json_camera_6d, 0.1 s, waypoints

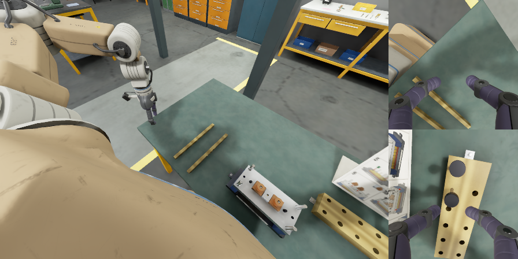R 684 351 367, -1 57 82, -61 65 -45, 35, tips 0 -27 146, 0 25 147. L -182 -55 601, 0 58 82, -9 -81 57, 36, tips 0 27 146, 0 -26 147. Base. Head 35 55. Camera 633, 0 -57 -82
{"right": {"position": [0.684, 0.351, 0.367], "rotation": [0.790, 0.505, -0.346, -0.613, 0.646, -0.455], "gripper": 0.035, "thumb": [0.000, -0.027, 0.146], "index": [0.000, 0.025, 0.147]}, "left": {"position": [-0.182, -0.055, 0.601], "rotation": [-0.996, 0.077, -0.051, -0.093, -0.814, 0.574], "gripper": 0.036, "thumb": [0.000, 0.027, 0.146], "index": [0.000, -0.026, 0.147]}, "base": [0.000, 0.000, 0.000], "head": [0.616, 0.959]}

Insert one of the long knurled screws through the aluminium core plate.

{"right": {"position": [0.693, 0.360, 0.378], "rotation": [0.770, 0.524, -0.363, -0.637, 0.631, -0.442], "gripper": 0.035, "thumb": [0.000, -0.026, 0.146], "index": [0.000, 0.025, 0.147]}, "left": {"position": [-0.182, -0.055, 0.601], "rotation": [-0.996, 0.081, -0.047, -0.093, -0.816, 0.571], "gripper": 0.037, "thumb": [0.000, 0.026, 0.146], "index": [0.000, -0.026, 0.147]}, "base": [0.000, 0.000, 0.002], "head": [0.616, 0.959]}
